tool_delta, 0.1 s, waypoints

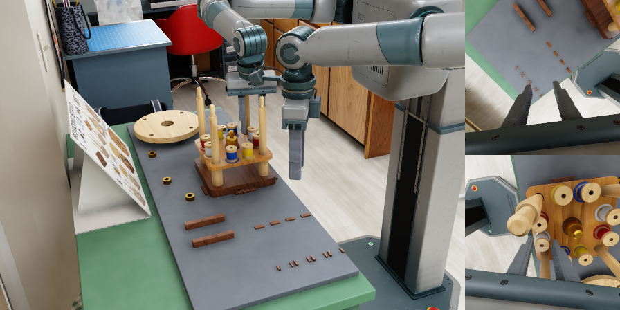R 25 605 1267, -1 99 14, -100 0 -4, 38. L 110 536 918, 0 100 0, 22 0 98, 45. Base. Camera 749, -2 48 88, 100 5 0

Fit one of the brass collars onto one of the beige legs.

R495514454500499500500 L500500500500501500500 B501500500
